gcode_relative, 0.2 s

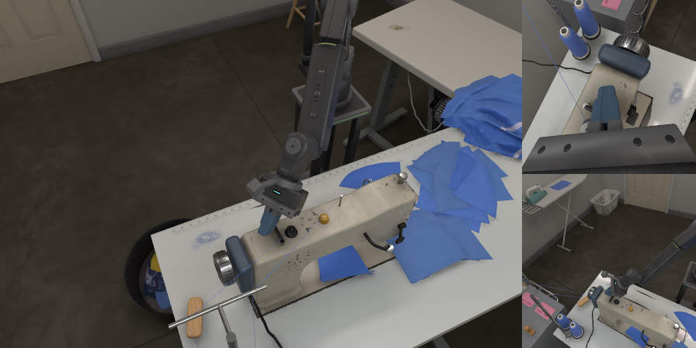R 402 415 258, 57 38 -73, 55 -83 0, 0. Camera 571 818 973, -23 -59 -77, -92 39 -2

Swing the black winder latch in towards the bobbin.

G91 G1 X-7.0 Y-1.5 Z0.0
